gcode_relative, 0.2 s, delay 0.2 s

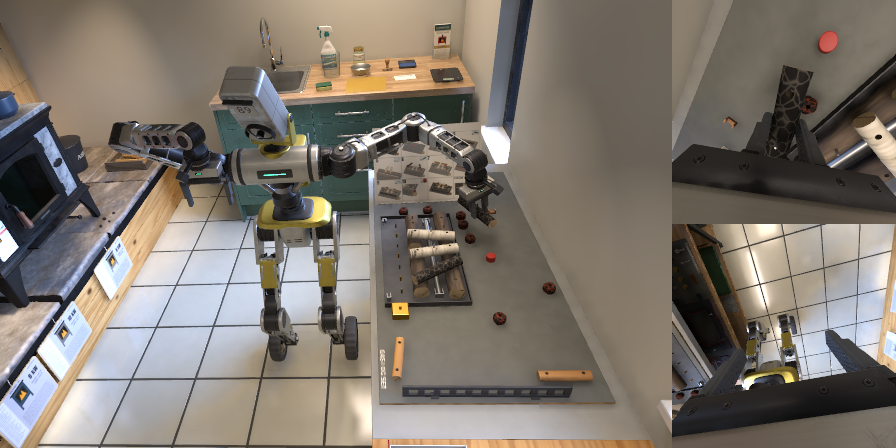R 303 -157 340, 0 0 -100, 0 -100 0, 110. L 119 677 122, -7 18 -98, 41 -89 -19, 33. Base. Camera 1377 326 1037, -80 -9 -60, -4 100 -9

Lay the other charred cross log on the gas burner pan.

T2 G91 G1 X-7.8 Y-49.5 Z0.3 A0.6 B0.2 C11.5 S0.0
